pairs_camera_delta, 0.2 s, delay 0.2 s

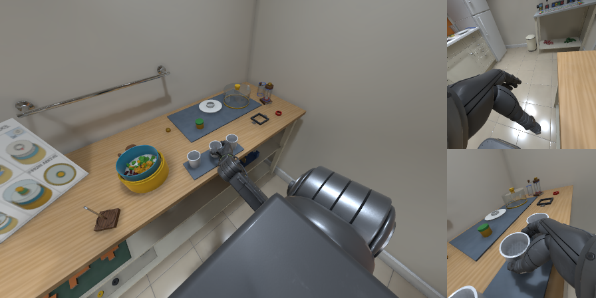R -34 -5 704, -65 -6 76, 65 -57 50, 50, tips 12 7 105, 20 70 105, 6 69 105, -9 36 47, -18 35 43. L -462 357 269, -39 49 78, 24 -76 60, 81, tips 13 10 103, 18 -89 104, 3 -90 105, -11 -90 102, -24 -88 86. Base. Head -40 49. Camera 590, 0 -66 -75

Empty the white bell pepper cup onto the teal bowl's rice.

R: position x=+0 y=+6 z=+6 rotation rx=+0.1 ry=+0.1 rz=-0.1 grip=+5 thumb thumb_x=+0 thumb_y=-3 thumb_z=+0 index index_x=+0 index_y=+2 index_z=+0 middle middle_x=+0 middle_y=+3 middle_z=+0 ring ring_x=+0 ring_y=+0 ring_z=+0 little little_x=+0 little_y=+0 little_z=+0 | L: thumb thumb_x=+0 thumb_y=+0 thumb_z=+0 | base forward=+0 left=+0 turn_left=+0.0
